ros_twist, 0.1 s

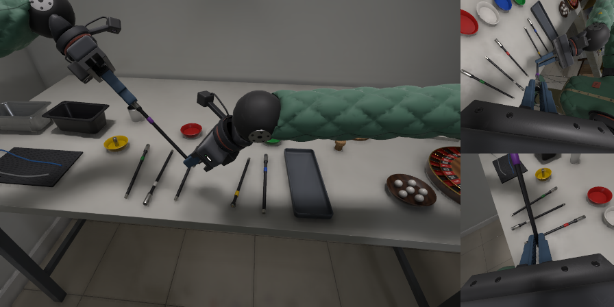R 534 210 97, 11 70 -71, 99 -15 0, 7. L 554 343 223, -11 -69 -72, -70 -46 55, 11. Camera 143 25 464, 75 18 -63, 24 -97 0

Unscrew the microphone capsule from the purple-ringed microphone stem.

right_twist: {linear: {x: 0.000, y: 0.000, z: 0.000}, angular: {x: 0.00, y: 0.00, z: 0.00}}
right_gripper: {position: 0.000}
left_twist: {linear: {x: 0.000, y: 0.001, z: 0.000}, angular: {x: 0.20, y: 1.47, z: 1.53}}
left_gripper: {position: 0.000}
